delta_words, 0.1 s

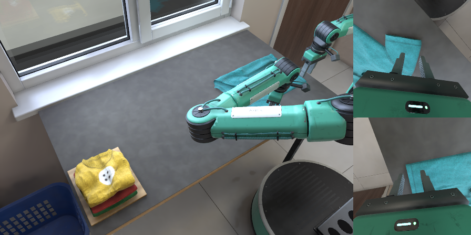R 611 865 1000, -6 100 -5, -83 -8 -55, 40. L 403 865 786, 4 100 8, -45 9 -89, 36. Base. Camera 921, 1 77 64, 100 -2 0

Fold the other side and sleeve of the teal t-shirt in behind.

R down 7 near 1 tipaway 0 L right 1 down 7 near 2 B500500500
